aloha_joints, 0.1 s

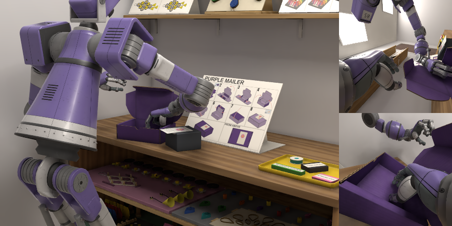R joints 76 33 -77 78 117 -49 -75, 471 -7 25, -3 30 -95, -4 95 30, 30, tips 15 25 125, 24 70 125, 7 70 125, -10 40 66. L joints 30 26 10 97 122 -74 -114, 479 174 218, 65 -70 -29, 33 61 -72, 31, tips 15 -23 125, 23 -67 125, 6 -70 126, -10 -40 66. Torso joints 467. Base. Camera -1252 -1174 524, 83 52 -19, 53 -85 0
[0.519, 0.457, 0.178, 1.685, 2.138, -1.299, -1.985, 0.32, 0.015, -0.023, 0.125, 0.023, -0.067, 0.125, 0.006, -0.070, 0.126, -0.010, -0.040, 0.066, 1.324, 0.578, -1.342, 1.356, 2.037, -0.859, -1.311, 0.31, 0.015, 0.025, 0.125, 0.024, 0.070, 0.125, 0.007, 0.070, 0.125, -0.010, 0.040, 0.066, 0.467, 0.000, 0.000, 0.000]

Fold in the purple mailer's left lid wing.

[0.558, 0.498, 0.184, 1.569, 2.167, -1.356, -1.949, 0.33, 0.014, -0.023, 0.125, 0.023, -0.069, 0.125, 0.006, -0.070, 0.126, -0.010, -0.040, 0.066, 1.304, 0.566, -1.335, 1.323, 2.047, -0.863, -1.353, 0.45, 0.009, 0.012, 0.125, 0.024, 0.070, 0.125, 0.007, 0.070, 0.125, -0.010, 0.040, 0.065, 0.466, 0.000, 0.000, 0.000]
